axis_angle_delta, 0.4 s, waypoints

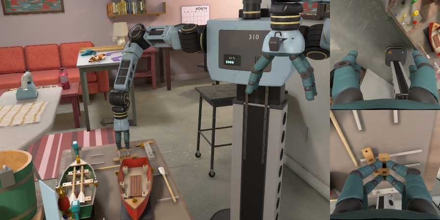R 243 -494 66, 0 0 -100, -81 -59 0, 6, tips 19 -13 130, 19 10 130, -19 10 130, -19 -12 130. L 508 225 470, 0 0 -100, 0 -100 0, 112, tips 19 66 131, 19 -66 131, -19 -66 131, -19 66 131. Base. Camera 1258 401 678, -79 -52 -32, -54 84 -4

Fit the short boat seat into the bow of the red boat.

right position: 7.4 7.0 4.9; rotation: 0.85 0.47 0.22 0.1; gripper: 0.0; thumb: 0.0 1.2 -0.5; index: 0.0 -1.7 -0.9; middle: 0.0 -1.7 -0.9; ring: 0.0 1.9 -0.9
left position: 0.1 0.0 0.0; rotation: -0.87 -0.48 -0.16 0.1
base: 0.0 0.0 0.1
